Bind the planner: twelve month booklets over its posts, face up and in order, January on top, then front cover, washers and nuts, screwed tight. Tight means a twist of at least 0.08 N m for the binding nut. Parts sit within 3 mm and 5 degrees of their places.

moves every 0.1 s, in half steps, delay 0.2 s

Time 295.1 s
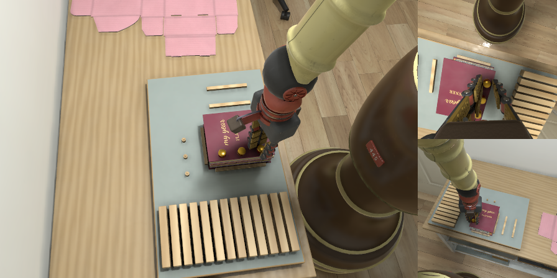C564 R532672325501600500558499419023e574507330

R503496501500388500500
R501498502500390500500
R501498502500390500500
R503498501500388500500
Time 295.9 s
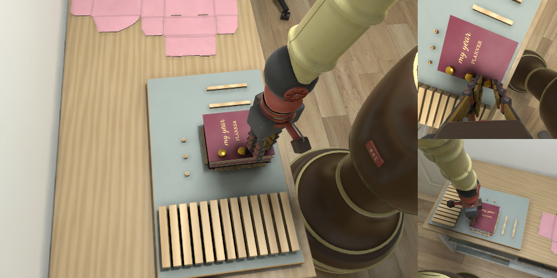C564 R532672326501600500575500566023e574507330

R501498502500388500500
R501496502498390501500
R503496501498390501500
R503498501501388502500
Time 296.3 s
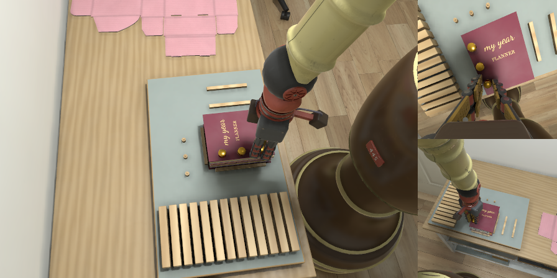C564 R532672326501600500502500600023e574507330

R502498499501388502500
R500496500500388500500
R500496500500388500500
R502498499500390500500
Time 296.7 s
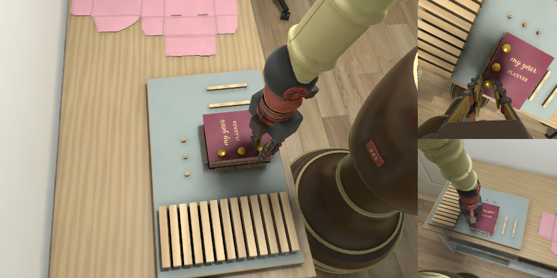C564 R532672326501600500434501575023e574507330

R503498501501390502500
R501496502501388502500
R502496499500388500500
R502496499500390500500
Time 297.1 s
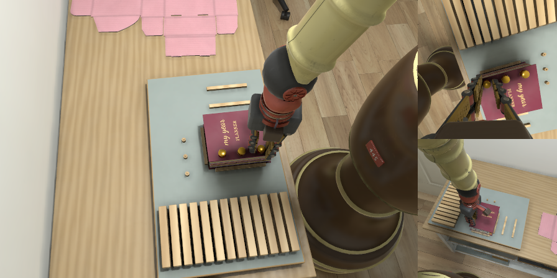C564 R532672326501600500400501502023e575507330

R502498499498390501500
R503498501498388501485
R503496501501388502500
R501496502501396502500
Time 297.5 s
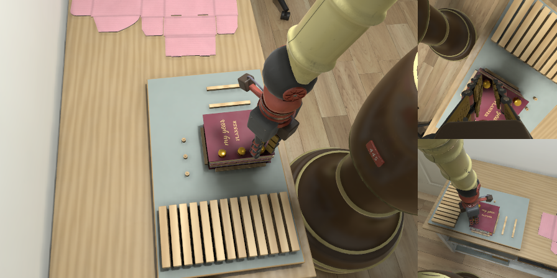C564 R532672325501600499440500420023e575507330

R503498501500436500500
R503498501500478500500
hold
hold
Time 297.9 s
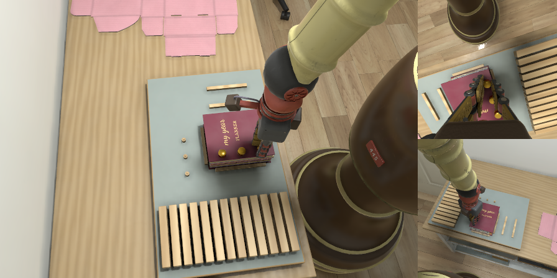C564 R532672326501600500485500401016e575507330

hold
hold
R500498500500544500500
R500498500500588500500
R500498500500606500500
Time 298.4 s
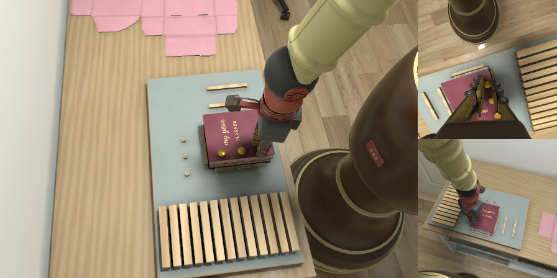C564 R532672325501600500481500402016e575507330

R500498500498608501500
R500498500498608501500
R500498500500608500500
R500498500500608500500
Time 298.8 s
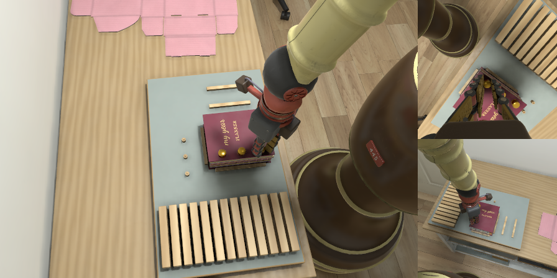C564 R532672326501600500424500436016e575507330

R500498500500608500500
R500498500500608500500
R500498500500608500500
R500498500498608501500
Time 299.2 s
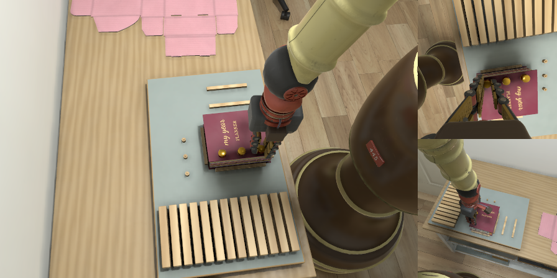C564 R532672326501600500402501520016e575507330

R500498500498608501500
R502498499500608500500
R502498499500608500500
R502498499498608501500
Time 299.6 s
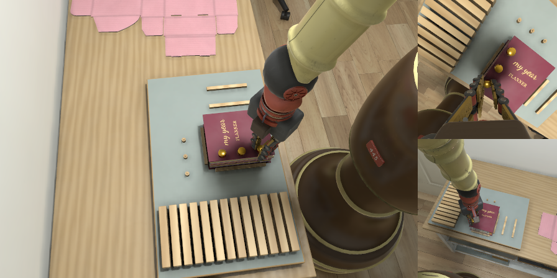C564 R532672326501600500447500585016e574507330

R502498499498608501500
R502498499500608500500
R502498499500608500500
R502498499498608501500
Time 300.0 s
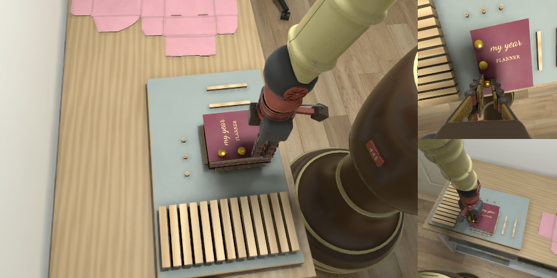C564 R532672326501600500524500597016e574507330

R502496499498608501500
R502498499500608500500
R502498499500608500500
R502498499500608500500
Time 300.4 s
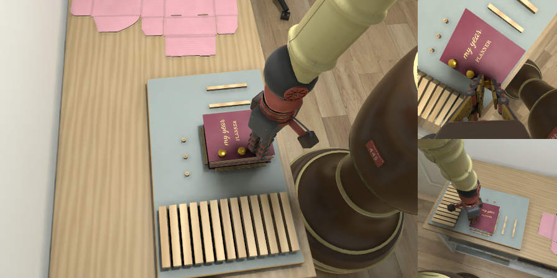C564 R532672326501600500586499550016e574507330

R502496499498608501500
R499498498500606500500
R500498500500600500500
R500498500500562500500
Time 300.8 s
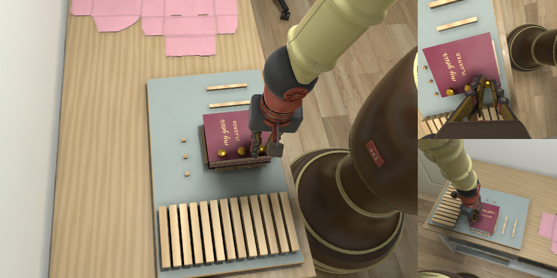C564 R532672326501600500596499473016e574507330

R500498500499524503500
hold
R500496500500500500500
hold
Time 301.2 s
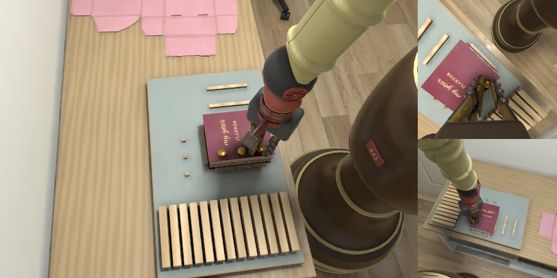C564 R532672326500600500579499439016e574507330

hold
R500496500499546503500
R500498500501584502500
R500498500500564500500
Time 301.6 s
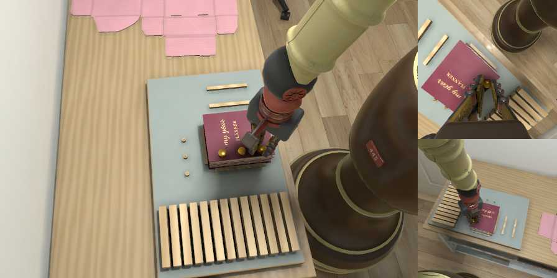C564 R532672326501600500577499436016e574507330

hold
hold
hold
R502496499500500500510
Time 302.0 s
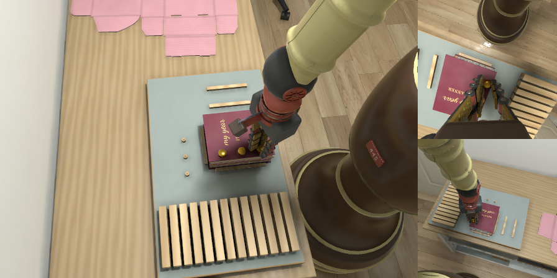C564 R532672325501600500548499412016e574507330

hold
hold
hold
hold
hold
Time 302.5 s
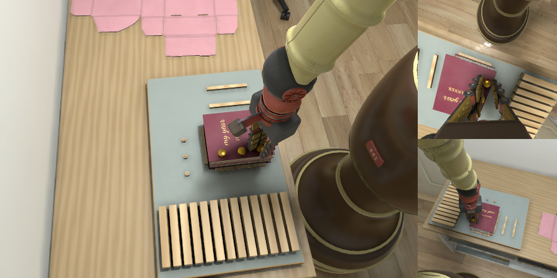C564 R532672325501600500548500412021e574507330

R503488501
R503472501
R501450502499500503540
R501428502500500500540
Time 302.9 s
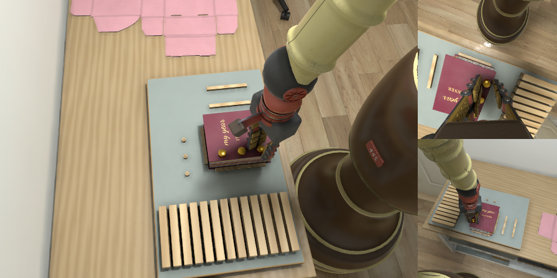C564 R532671325501600500548499412026e575506330

R503416501500500500540
R503412501500500500540
R503422501499500498539
R500440500
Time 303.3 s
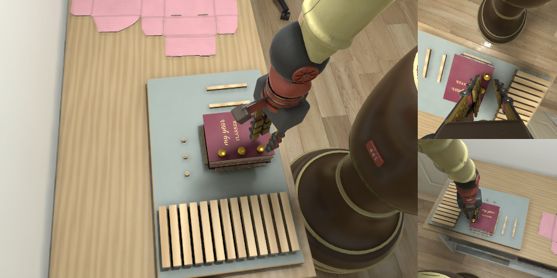C564 R532655325500600500548500412034e588495331

R501464502
R501484502
hold
hold
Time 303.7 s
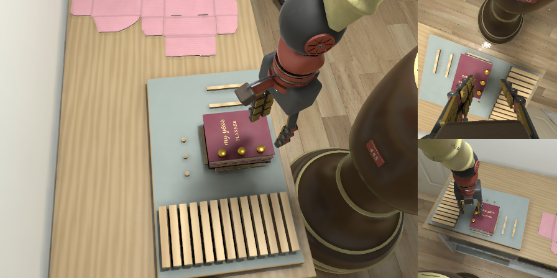C564 R532645325500600499548499412068e594490332

hold
hold
hold
hold
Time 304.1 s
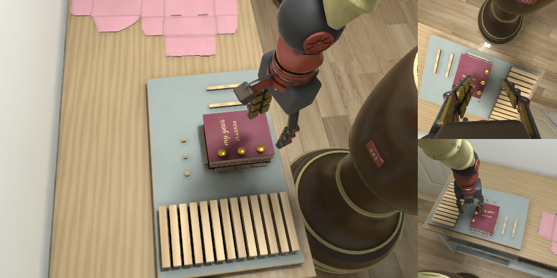C564 R532645325501600499548499412070e593491332

hold
hold
hold
hold
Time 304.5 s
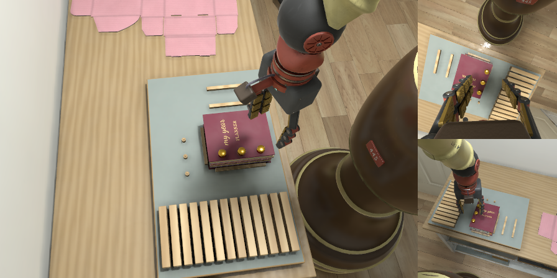C564 R532645325501600499548499412070e593491332

hold
hold
hold
hold
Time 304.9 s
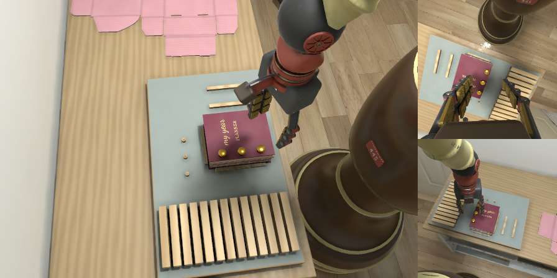C564 R532645325501600499548499412070e593491332

done
